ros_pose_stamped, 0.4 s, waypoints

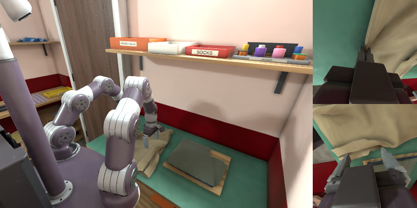R 438 -51 114, 0 -1 -100, 100 -1 0, 94. L 481 137 23, 0 -16 -99, -1 -99 16, 7. Base. Camera -146 -471 717, 75 50 -43, 56 -83 1
right_pose: {position: {x: 0.4382, y: -0.0508, z: 0.1136}, orientation: {x: 0.710, y: 0.704, z: -0.005, w: 0.005}}
right_gripper: {position: 0.0940}
left_pose: {position: {x: 0.4810, y: 0.1370, z: 0.0228}, orientation: {x: 0.997, y: -0.005, z: -0.002, w: 0.082}}
left_gripper: {position: 0.0067}
base: {forward: 0.0000, left: 0.0000, turn_left: 0.000}

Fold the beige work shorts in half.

right_pose: {position: {x: 0.4372, y: -0.0464, z: 0.1121}, orientation: {x: 0.710, y: 0.705, z: -0.004, w: 0.004}}
left_pose: {position: {x: 0.4808, y: 0.1403, z: 0.0228}, orientation: {x: 0.997, y: -0.004, z: -0.002, w: 0.080}}
left_gripper: {position: 0.0060}
